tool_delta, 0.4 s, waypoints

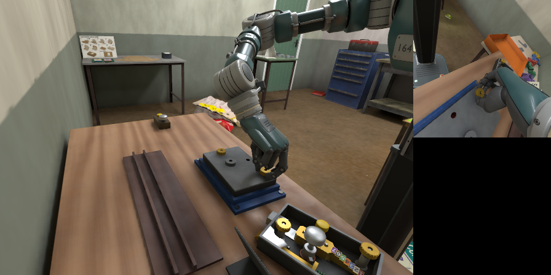R 153 300 441, -1 100 1, 77 1 -64, 16, tips 15 32 123, 23 64 125, 6 62 124, -10 41 57, -22 40 52. Base. Camera 361, 2 45 89, 100 -4 0

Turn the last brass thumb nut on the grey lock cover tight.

R500500500499500579486t502518494i499489497m500491497r500500500l500500499 B500500500
